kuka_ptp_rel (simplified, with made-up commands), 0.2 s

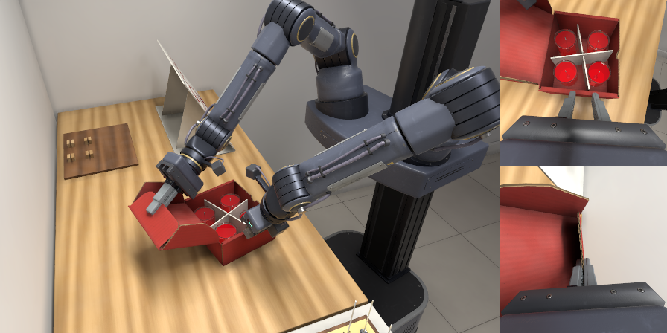R joints -32 73 -36 79 -20 -29 -52, 727 0 148, 84 33 -43, 45 3 89, 2. L joints 24 58 29 89 -23 38 -75, 532 106 79, 4 -51 -86, -100 -8 0, 30. Torso joints 579. Base. Camera 895 666 726, -43 -70 -58, -85 52 0

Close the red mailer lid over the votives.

R: PTP_REL {A1 -2.10, A2 2.75, A3 -3.27, A4 2.24, A5 7.10, A6 -7.58, A7 -3.44}
R: GRIP(0.0)
L: PTP_REL {A1 0.00, A2 0.03, A3 -0.03, A4 0.03, A5 -0.03, A6 -0.07, A7 0.01}
